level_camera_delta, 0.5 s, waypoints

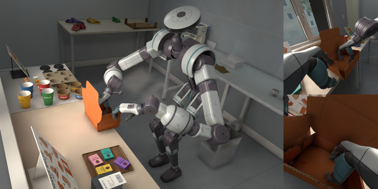R -179 1011 1472, 4 99 -10, -85 -2 -52, 51, tips 21 23 152, 29 96 154, 6 93 153. L -26 913 1333, -25 90 35, 97 26 0, 48, tips 21 -23 153, 30 -92 154, 6 -92 155. Base. Camera 1784, 5 48 87, 99 -11 0

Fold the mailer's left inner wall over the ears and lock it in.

R498520500498500502503t501498501i500500500m500503501 L464501519480534520499t500500500i500500501m500500500 B500500500
